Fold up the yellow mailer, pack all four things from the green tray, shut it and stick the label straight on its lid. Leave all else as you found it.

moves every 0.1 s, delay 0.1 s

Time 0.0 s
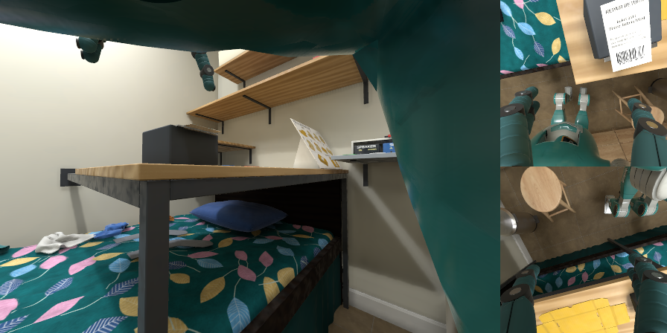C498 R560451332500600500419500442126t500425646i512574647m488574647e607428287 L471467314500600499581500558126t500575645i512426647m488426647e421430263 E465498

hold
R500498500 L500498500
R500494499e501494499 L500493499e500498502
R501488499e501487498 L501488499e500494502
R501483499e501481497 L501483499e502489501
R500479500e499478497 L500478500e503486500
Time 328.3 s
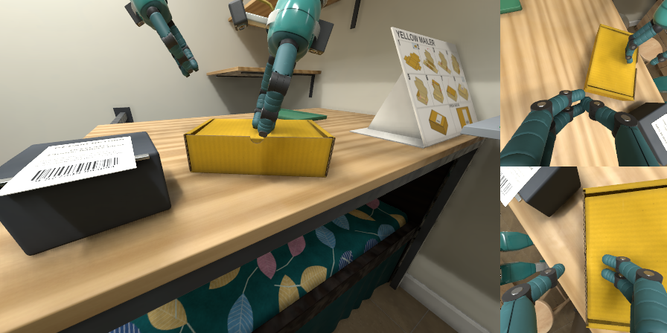C525 R509516316473596490506512599054t500464645i512535647m488534646e592479297 L470496357550587496507492401000t500504644i512494646m488496646e409449292 E500525

hold
L500500501
R500501501t500504500i500496500m500498501 L497500501500499500500m500501500
R500489501499502500500t500512500i500488500m500488500 L483504504500495500500
R501477502500506500500t500512500i500488500m500488500 L467509508500490500500
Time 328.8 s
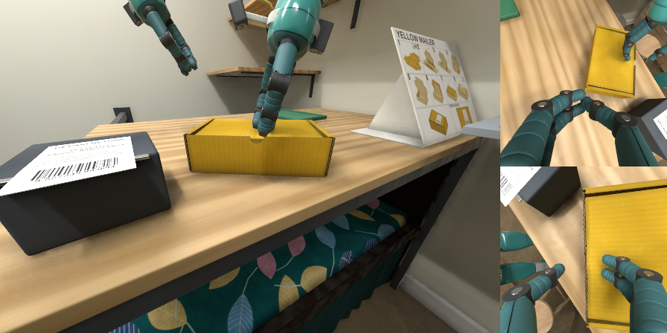C525 R509516316473596490506512599053t500464645i512535647m488534647e592479297 L470496357550586496505493400000t500504644i512495646m488496646e408449292 E500525

R501476503502511500500t500508500i500493500m500496499 L459511510500488500500
R501483503503515499500t500508498i500493499m500493498 L459511510500489501500
R502488504503517498500t500503500i500497500m500496500 L460511510499489501500
R503490505503518498500t500508497i500493498m500492498 L463511509499489500500
R502491504504518499500t500518493i500486495m500486495 L477507505500493500500
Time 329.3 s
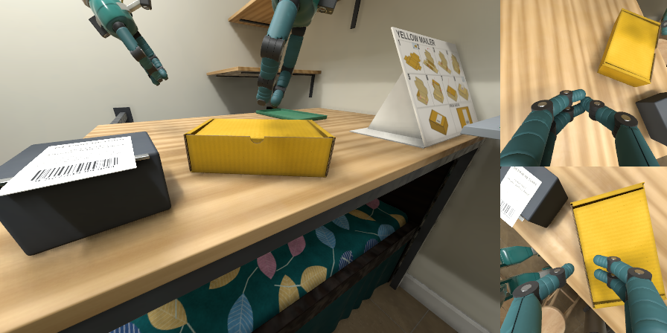C525 R510506318474596499528508596026t500478645i512522646m488522646e593473297 L449501362550587506525492403000t500504644i512495646m488496646e399452287 E500525

R502492504504517499500t500503500i500497500m500498500
R503492504503517498500t500494503i500504502m500504502
R503492504503517498500
R502492504503518499500
R501491504503518499500
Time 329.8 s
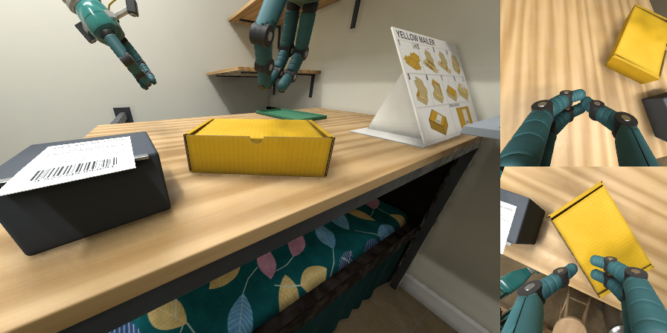C525 R511501321479597514558501581021t500481645i512519646m488518646e593468297 L443503364549587509531492405000t500504644i512495646m488496646e397453285 E500525

R501492504503517498500 L500500500
R501492503503517498500m500501500
R500492503503518499500
R499492502503518500500
R498494501503517501500e494490501
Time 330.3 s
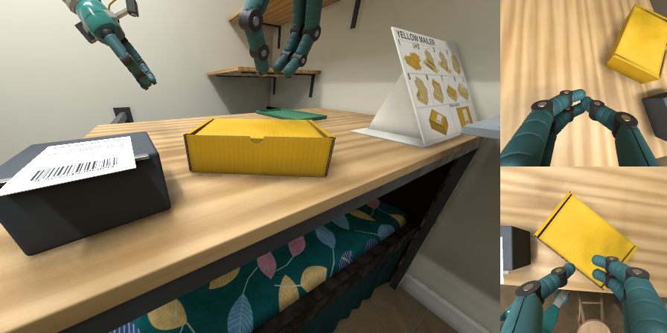C525 R512496323488596525582496557024t500479645i512520647m488520646e590463298 L443503364549587509531492405000t500504644i512495646m488496646e397453285 E500525

R497494501502517501500
R495494500502518502500
R492495498502518503500e491489502
R488497495501516506500e493486500 Le500497500
R484499492500515509500e493493501
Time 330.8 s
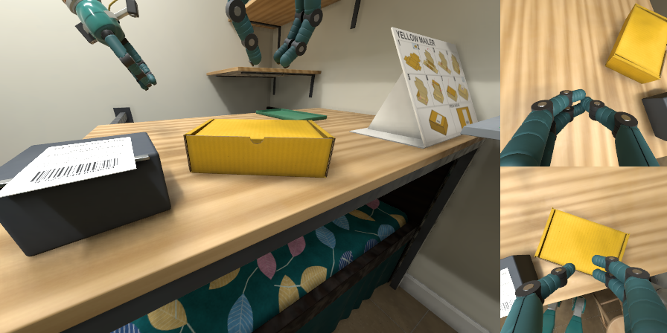C525 R510493323494594533597497526024t500479645i512520647m488520646e585457299 L443503364549587509531492405000t500504644i512495646m488496646e397453285 E500525

R480502488499513511500e494501502
R476506485499511514500e493509503
R474506484499510515500
R474506483499509515500
R474505483499510515500
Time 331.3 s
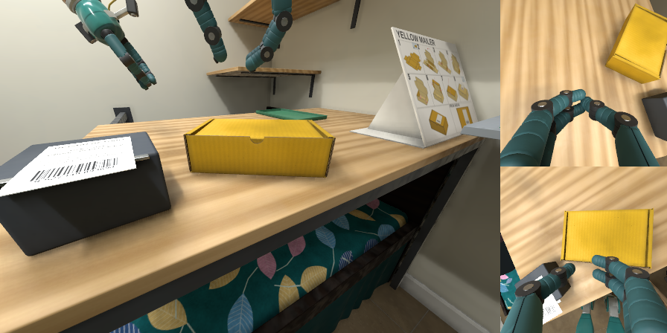C525 R498495316481592534598519502024t500479645i512520647m488521646e581458301 L443503364549587509531492405000t500504644i512495646m488496646e397452285 E500525

R473506483499510515500
R473506483499510515500
R474507483499510515500
R474507483499509516500
R474506483499509515500
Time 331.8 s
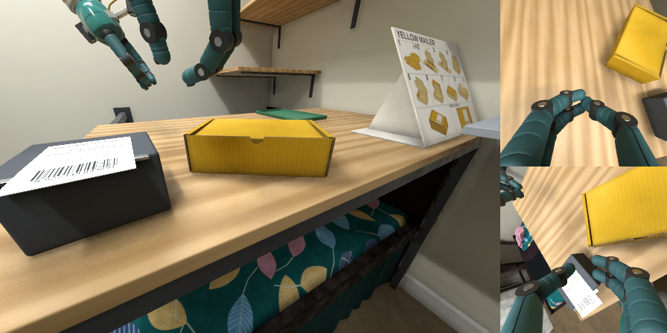C525 R483498307463584538587546483024t500479645i512520647m488521646e575466302 L443503364549587509531492405000t500504644i512495646m488496646e397452285 E500525

R473506483499510515500
R473506483499510515500
R474507483499510515500
R474507483499510515500
R473506483499510515500
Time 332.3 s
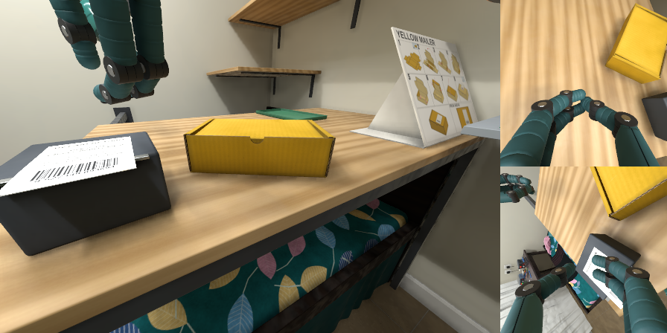C525 R468501298448572545566568467024t500479645i512520647m488521646e563476303 L443503364549587509531492405000t500504644i512495646m488496646e397452285 E500525

R475505484500509514500
R485504490500505509500
hold
hold
R500500501500500500500
